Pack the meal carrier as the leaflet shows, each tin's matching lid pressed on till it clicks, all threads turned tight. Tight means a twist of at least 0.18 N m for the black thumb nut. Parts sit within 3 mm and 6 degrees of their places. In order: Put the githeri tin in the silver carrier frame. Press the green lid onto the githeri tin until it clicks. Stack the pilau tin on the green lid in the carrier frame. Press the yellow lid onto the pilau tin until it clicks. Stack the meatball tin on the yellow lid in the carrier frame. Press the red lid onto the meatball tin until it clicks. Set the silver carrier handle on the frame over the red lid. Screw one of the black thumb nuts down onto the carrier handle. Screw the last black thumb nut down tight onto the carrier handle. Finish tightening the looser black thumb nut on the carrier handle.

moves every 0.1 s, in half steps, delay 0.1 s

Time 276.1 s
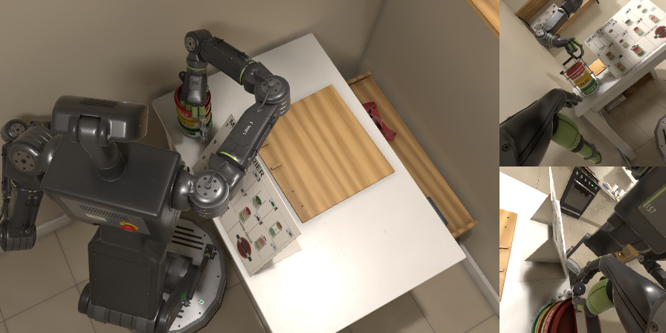C567 R476858447500600500488500401032t515523624i524570625m507570626r490540566l479539559e527796421 L385878428535593513414537466096t515512623i521394624m504394625r487393622l472396602e352860345

hold
hold
Rt500506500i500491501m500494500
hold
Ri500495500m500494500
Rt500501500i500497499
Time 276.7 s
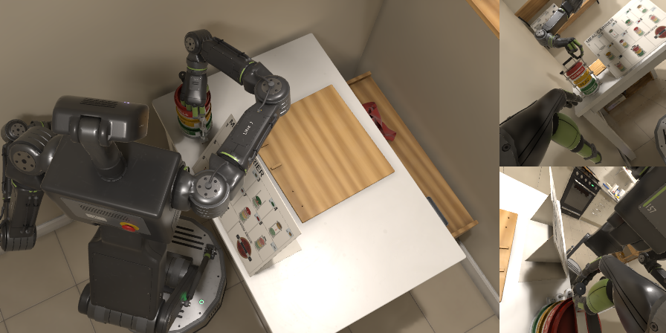C567 R477858447500600500487500401022t515527625i524563626m507565626r490540566l479539559e527796421 L385878427535593513414537466096t515512623i521394624m504394625r487393622l472396602e352860345

Rt501505499i499496499m500497499
Rt501510497i499493498m499496497r500500498l500500498
Rt501511497m499495497r500500497
Rt501511497i499493498m500495498l501500497
Rr500500497
R500498497i499493498r500500497l501501498
Rt501511497m500495498l500500498
Rr500500497l500500498
R501498498500524500500
R501498498500564500500t500511497r500501497l500501498
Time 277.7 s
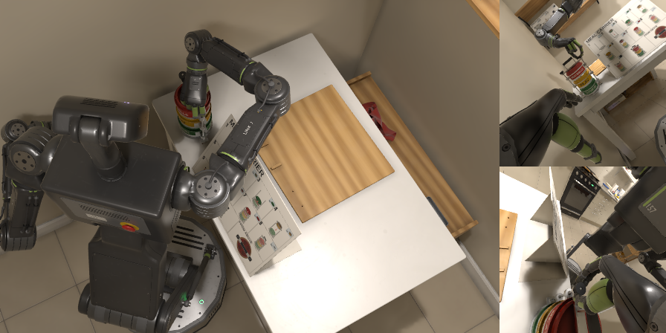C567 R477858447500600500487500401019t515529624i524562626m507563625r490540560l479540555e527796421 L385878427535593513414537466096t515512623i521394624m504394625r487393622l472396602e352860345

R502498497502592501500e565504458
R502498497502602501500 Le499502502
R501498498500604500500t502511497i498492498m499494498r499501499l500501498
R501498498499604502500t504513497m499493498
R501498498499604502500t504514496i498491497r500501499
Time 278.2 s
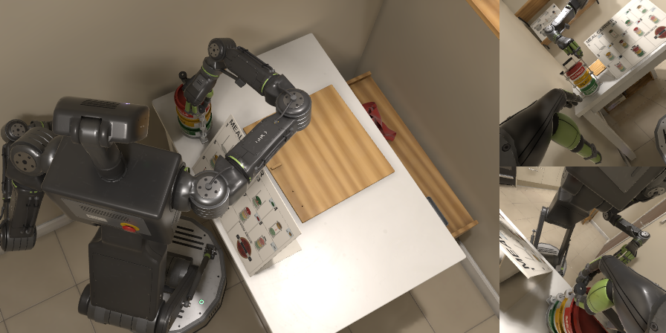C567 R477858446501600500420501440018t513529624i524562626m507564625r490541557l479541552e542796410 L385878427535593513413537467096t515512623i521394624m504394625r487393622l472396602e352860345

R501498498500604500500r500501499e556478432 Le498500499
R501498498502582501500
R501498498502540501500m500493497r500501499
R501498498
hold
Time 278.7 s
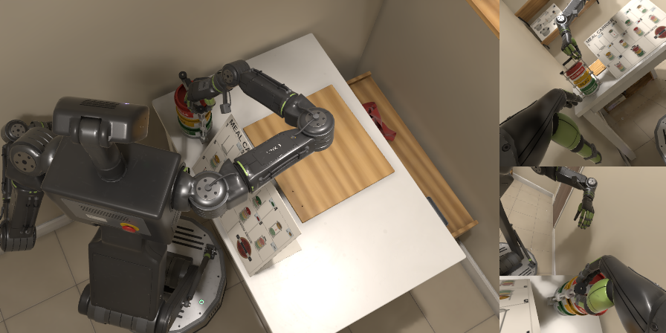C567 R476858446500600500401500510018t514530624i524562626m506564625r490542556l478542551e553793397 L385878427535593513414537466096t515512623i521394624m504394625r487393622l472396602e352860345

hold
Rt502507499i499495499m500496499
Rt499500500i500499500m500500501
Rt500498500i500502500m500502500
Rt500496500i500504500m500504500
Rt501494500i500508499m500506499r500499502l500499501
Rt501496500i499508499r500497503l501497503
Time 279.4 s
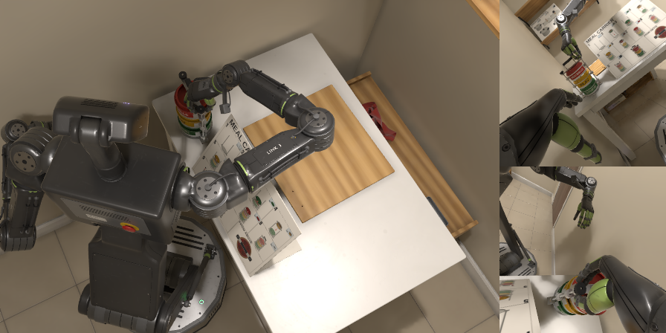C567 R477858446500600500401500510023t513527624i524564626m506566626r490542556l478542551e553793397 L385878427535593513413537467096t515512623i521394624m504394625r487393622l472396602e352860345

Rt501498500i500504500m500502500r500498506l500498505
hold
R500498497500478500500r500500503l500500502
R501498498500436500500r500500502l501500502
R500500500500408500500r500500502e453520560
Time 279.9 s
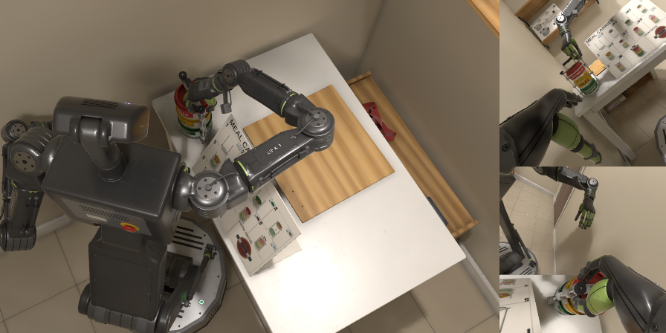C567 R477858446500600500400500504032t514523624i524570626m506570626r490540562l478539556e553794397 L385878427535593513413537467096t515512623i521394624m504394625r487393622l472396602e352860345

R497500500500396500500r500500502
R496498502502396501500r500500502l500500502e434504569
R497500500500396500500r500500502 Le499508502
R500496497501396498500l500500502
R500494497501394498500
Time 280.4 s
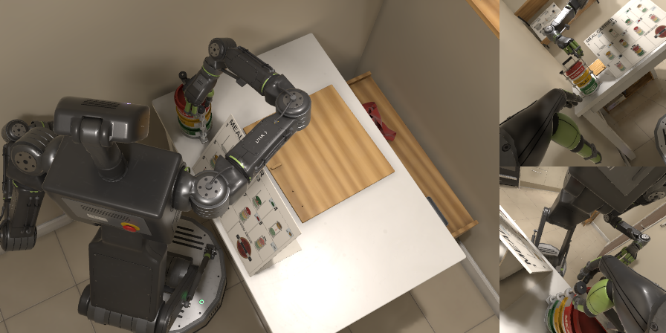C567 R477859447500600500436500423032t514523624i524570626m506570626r490540565l479539558e538797414 L385878428535593513413537466096t515512623i521394624m504394625r487393622l472396602e352861345

R501502498500418497500
R498498499500460497500
R501498498
hold
R502500497500500500500
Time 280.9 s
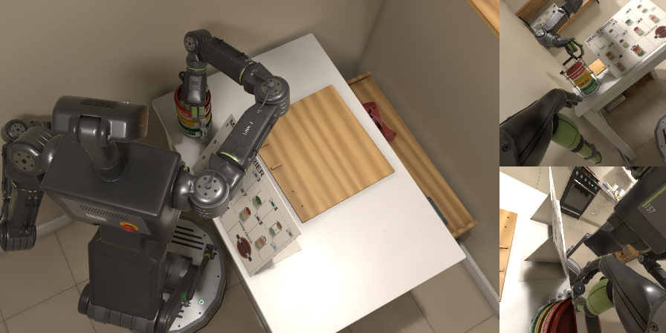C567 R476858447500600500487500401032t514523624i524570626m506570626r490540566l479539559e527797421 L385878428535593513414537466096t515512623i521394624m504394625r487393622l472396602e352860345

hold
hold
Rt501505500i500494500m500494500
hold
Ri500493499m500494499
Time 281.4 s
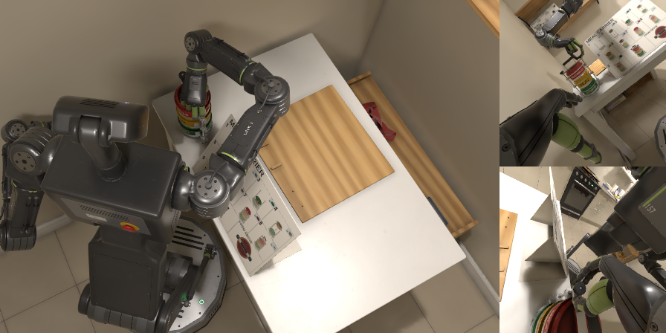C567 R476858447500600500487500401027t515526624i524568626m506567626r490540566l479539559e527797421 L385878428535593513414537466096t515512623i521394624m504394625r487393622l472396602e352860345

Rt500504500i500495499m500495499
Rt500499500i500499500m500499500
Rt500505499i499497499m500497499l500500499
Rt501511497i499495499m500495498r500500497l500500497
Rt501514496i499493498m500494497l501500497
Rr500500497
Rt501513497i499493498m500493498r500500497l501501498
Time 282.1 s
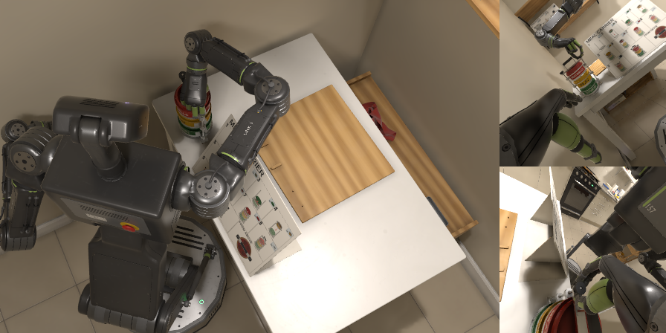C567 R476858447500600500487500401018t515530624i524563625m506563625r490540563l479539557e527797421 L385878428535593513414537466096t515512623i521394624m504394625r487393622l472396602e352860345

Rl501501498
Rr500500497l500500498
R502496497502522501500t501513496r500500497l500500498e516494492
R502496497502562501500
R502498497500590500500m499493497r500501498l500501498
R502498497500598500500e568500450
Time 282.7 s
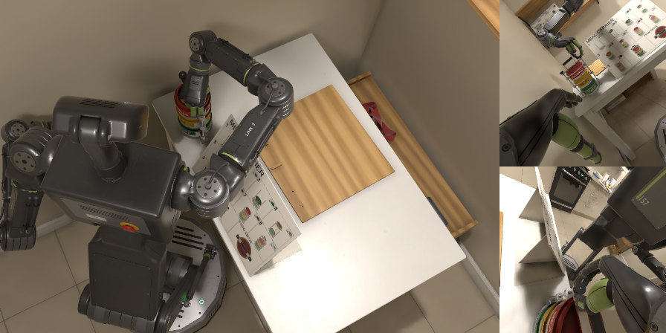C567 R476858447500600500467500406018t515529624i524562625m507563626r491540559l479540553e531797419 L385878428535593513414537466096t515512623i521394624m504394625r487393622l472396602e352860345

R502496497500598500500
R502496497500598500500t503513496r499501499l500501499
R502498497500600500500e565486433
R502498497502600501500
R502496497500578503500r500501499
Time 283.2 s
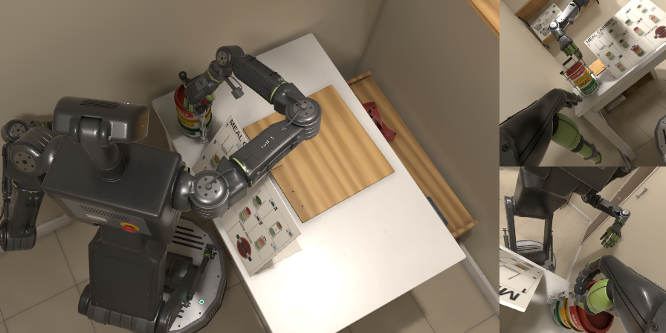C567 R477859446501600500405501469018t514530624i524562625m506563625r490541557l478541552e548796404 L385878427535593513413537467096t515512623i521394624m504394625r487393622l472396602e352861345

R502496497500538503500
hold
hold
Rt502509498i499494499m500494498r500501499
Rt501503499i500498499m500498499r500501500
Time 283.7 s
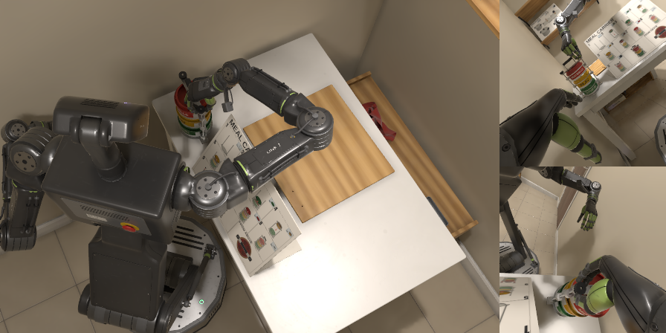C567 R477858446500600500400500504018t515530624i524563625m506563625r490542556l478541551e553794397 L385878428535593513414537466096t515512623i521394624m504394625r487393622l472396602e352860345

Rt500499500i500501500m500501500r500499500
Rt500497500i500503500m500503500r500499500
R500498497t500495500i500505500m500505500
R500498497t500494500i499507499m500506499r500500503l500499501
Rt500497501i499505500m500504500r500499504l500498506
Ri499502500r500499508
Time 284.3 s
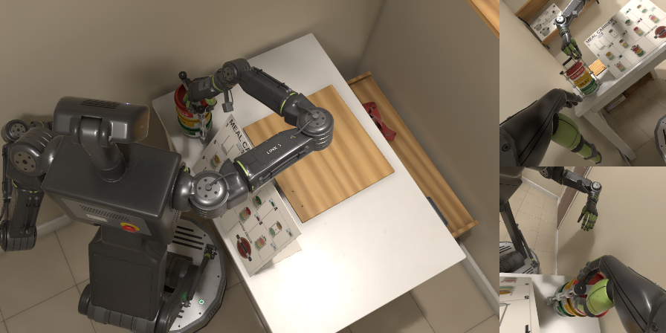C567 R477858446500600500400500503030t514524624i524569625m506570625r490541558l478541552e553794397 L386878427535593513413537467096t515512623i521394624m504394625r487393622l472396602e352860345

R500498500500494500500t501500500l500499503
R500498500500460500500m500499500l500500502
R500500500501422498500r500500502l501500502e462510549
R497500500500404500500
R497498500500402500500r500500501
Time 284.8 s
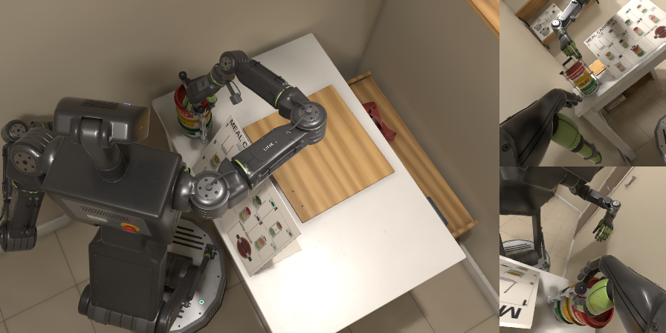C567 R477859446500600500406501466031t515524624i523570625m506570626r490540565l479539558e549796403 L386878427535593513413537466096t515512623i521394624m504394625r487393622l472396602e352861345

R498498499500400500500l500500501e434502561
R500498497500400500500
R500498497501400498500
R498498499501408498500e435494542
R500498500501440498500
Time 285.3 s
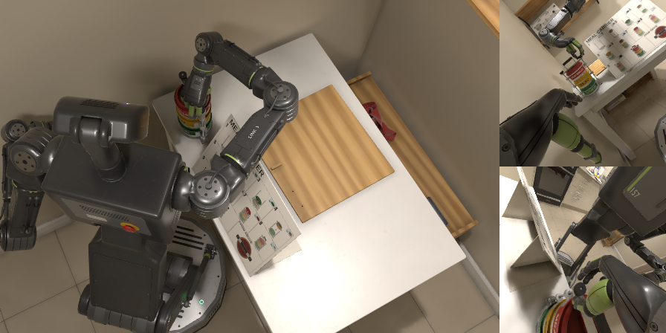C567 R476858446499600500470500405031t515524624i523570625m506570626r490540566l479539559e532798418 L385878427535593513413537467096t515512623i521394624m504394625r487393622l472396602e352861345

hold
hold
R502498497500500500500
hold
Rt500505500i500495500m500494500
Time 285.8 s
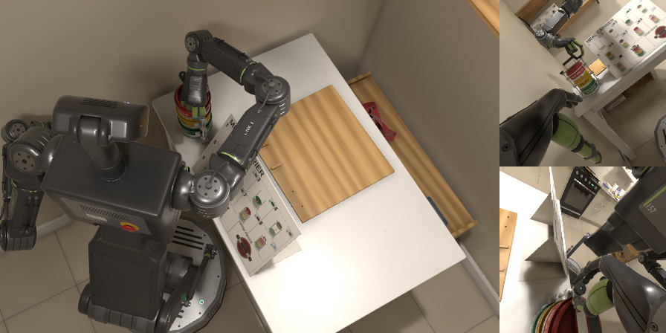C567 R477858447500600500487500401031t515524624i523570625m506570626r490540566l479539559e527797421 L385878427535593513414537466096t515512623i521394624m504394625r487393622l472396602e352860345

R500498497t500509500
Rt500504501i500495500m500494500
Rt500500501i500495500m500495499
Rt500502499i500499499m500498499
Rt501508497i500497499m500497498r500500499l500500499
Rt501514496i499496499m500495498r500500497l501500497
Rt501515496i499495499m500494498
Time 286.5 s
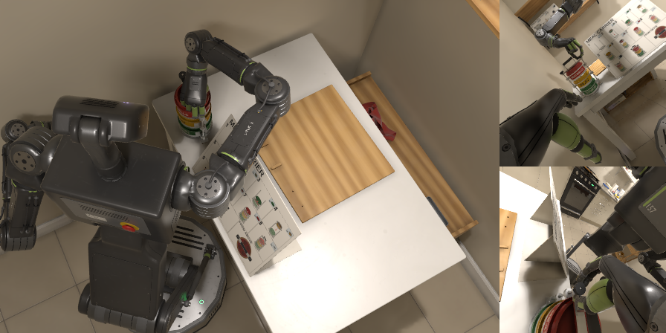C567 R476858447500600500487500401021t515528624i524564625m506563625r490540566l479539559e527797421 L385878427535593513414537466096t515512623i521394624m504394625r487393622l472396602e352860345

Ri499494499r500500497
Ri499494498m500493497r500500497l500500498
Rl500500498
Rr500500497l500500498
R502496497500506500500t502514496r500500497l500501498
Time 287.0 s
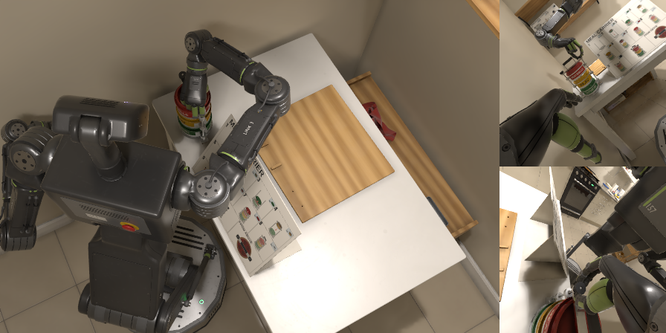C567 R476858447500600500487500401019t515530624i524563625m506563625r490540561l479539555e527797421 L385878428535593513414537467096t515512623i521394624m504394625r487393622l472396602e352860345

R502496497500540500500
R502498497500576500500r500501497l500501498e548500470
R502496497500592500500
R503496495500596500500
R502496497500598500500r499501499l500501499e569496441
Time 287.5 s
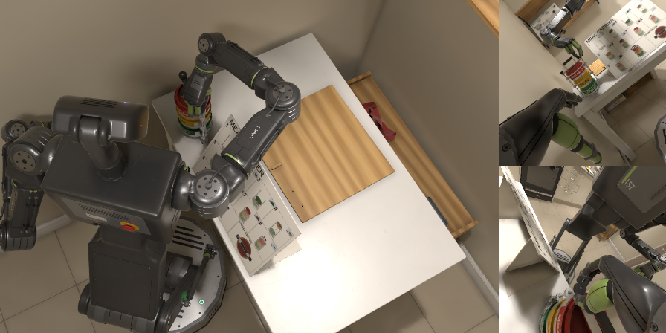C567 R476858447501600500445500417019t515530624i523563625m506563625r491541557l479541552e535797416 L385878427535593513414537466096t515512623i521394624m504394625r487393622l472396602e352860345

R502496497500598500500
R501496496500596500500
R501496496500590503500r500502499e550484440
R501496496500556503500
R501496496502520501500
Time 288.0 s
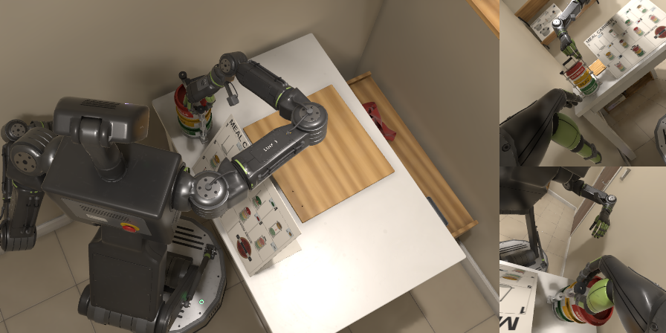C567 R477859446501600500401501490019t514530624i523564625m506564625r490542556l478542551e551795400 L385878427535593513413537467096t515512623i521394624m504394625r487393622l472396602e352861345

hold
R501496496500500500500
Rt503510497i499495499m499494498
Rt501503499i500498499m500498499
R500498497t500499500i500501500m500501500
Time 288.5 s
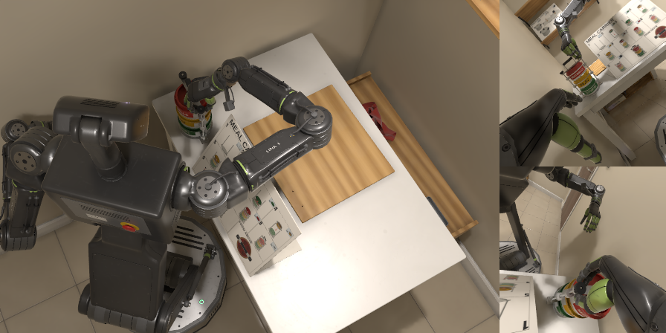C567 R477858446500600500400500499019t514530624i523564625m506564625r490543556l478542551e552794398 L385878428535593513414537466096t515512623i521394624m504394625r487393622l472396602e352860345

Rt500497500i500503500m501503500
Rt500496500i500505500m500505500
hold
R501498498t500497500i500502500r500499502l500499501
Rt501498500i500501500r500498504
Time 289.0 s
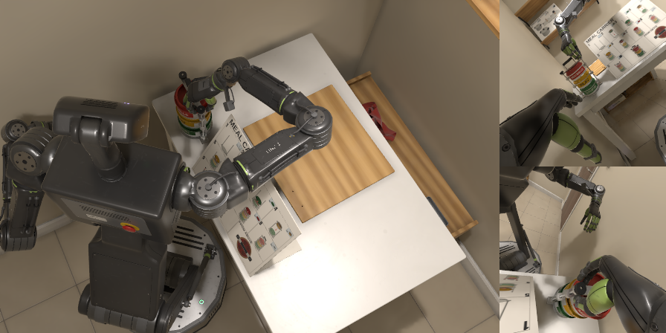C567 R477858446500600500400500498028t514526624i524568625m506569625r490543556l478542551e552794398 L385878427535593513413537467096t515512623i521394624m504394625r487393622l472396602e352860345

R501498498500494500500r500496505l501498505
R500498500500460500500r500498506l501499504
R500498500501424498500r500500504e460516550
R497498500500408500500r500501503l500500502
R497498500500406500500r500500502e438506564
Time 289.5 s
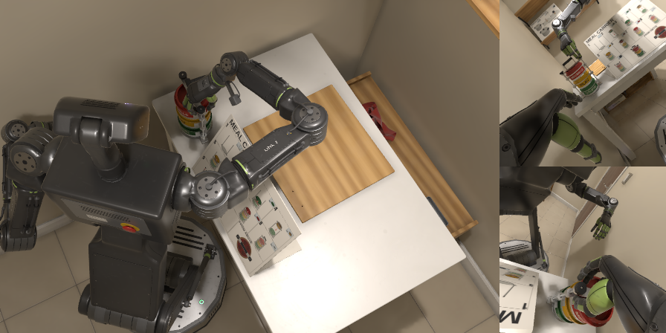C567 R477858446501600500405501470030t515524624i524569625m506570625r490540563l479540556e548796403 L386878427535593513413537467096t515512623i521394624m504394625r487393622l472396602e352860345

R498500499500404500500r500500502l500500502 Le499504502
R498498499500404500500r500500502l500500502e429496558
R500500497501404498500 Le499506502
R498496499501412498500e441490539
R500500497500444500500l501500501
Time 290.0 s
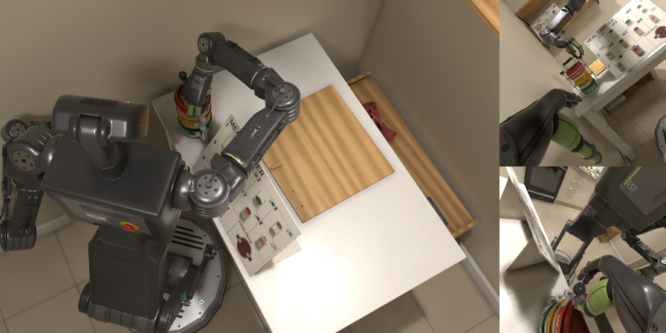C567 R477858447500600500463500407030t515524624i524569625m506570625r490540566l478540559e532797418 L385878428535593513413537467096t515512623i521394624m504394625r487393622l472396602e352859345

hold
hold
hold
R501498498501500498500
hold
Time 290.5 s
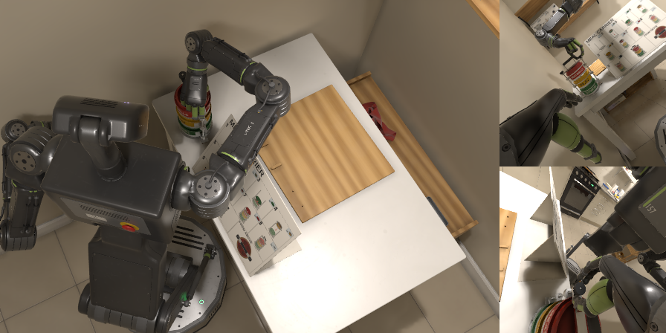C567 R476858447499600500487500401030t515524624i524569625m506570625r490541566l479540559e527797421 L385878427535593513414537466096t515512623i521394624m504394625r487393622l472396602e352860345

Rt500504500i500496500m500495500
hold
Rm500495500
Rt500503500i500496500m500495500
Rt500503500i500496500
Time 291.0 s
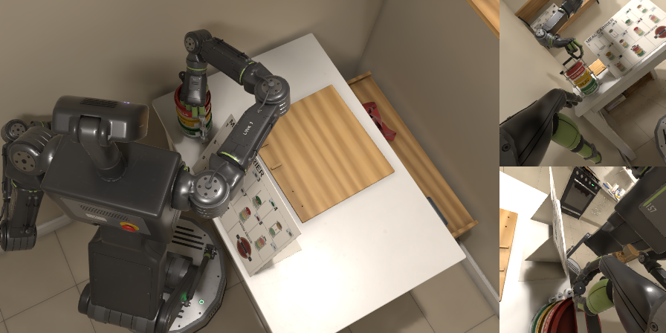C567 R476858447500600500487500401022t515527624i524565625m506564626r490541566l479540559e527796421 L385878427535593513414537466096t515512623i521394624m504394625r487393622l472396602e352860345

Rt500498500i500496500m500500499
Rt500502500i499500500m500498499
Rt501508498i499498499m500495498r500500498l500500498
Rt501513497i499496498m500493498r500500497
Rt501509498m500495498l500500497
Ri500495499m500494498r500500497
Rr500500497l501500498
Rl501501498
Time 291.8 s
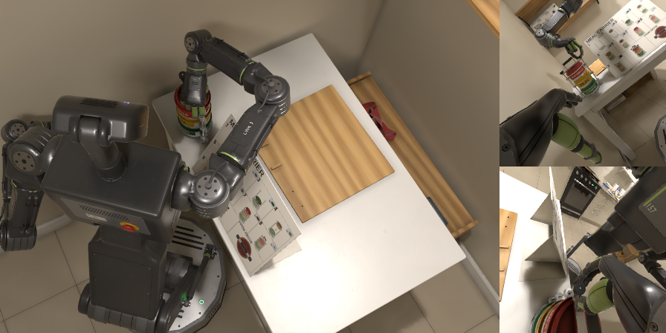C567 R476858447500600500487500401020t515529624i524564625m506563625r490540562l479540556e527796421 L385878427535593513414537466096t515512623i521394624m504394625r487393622l472396602e352860345

Rt500509498r500500497l500501498
R503498500500522500500
R503498500500558500500r500501497l500500498
R504498498500584500500t501510498m499493498l500500498e554504465
R502498497500592500500t502511497i499495498m499492497r500501498
